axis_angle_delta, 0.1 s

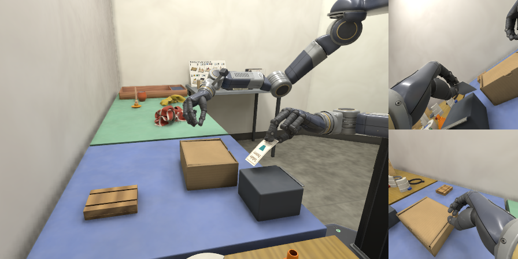R 671 -136 136, 3 64 -77, 95 22 22, 6, tips 15 37 124, 24 58 125, 6 58 125, -10 40 65, -22 39 59. L 520 103 151, 80 16 -58, -59 1 -81, 0, tips 15 -38 124, 24 -50 125, 6 -53 125, -10 -41 61, -21 -40 55. Base. Camera 832 635 374, -18 -93 -32, -98 19 -1

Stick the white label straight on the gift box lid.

right position: 0.0 0.0 0.0; gripper: 0.7; thumb: 0.0 -0.1 0.1; index: 0.0 0.0 0.1; middle: 0.0 0.1 0.1; ring: 0.0 0.0 0.1; little: 0.1 0.0 0.1
left position: 3.8 -3.8 -0.1; rotation: 0.04 -0.89 -0.45 2.3; thumb: 0.0 -0.2 0.0; index: 0.0 0.2 0.0; middle: 0.0 0.2 0.0; ring: 0.0 0.0 0.1; little: 0.0 0.0 0.0
base: 0.0 0.0 0.0
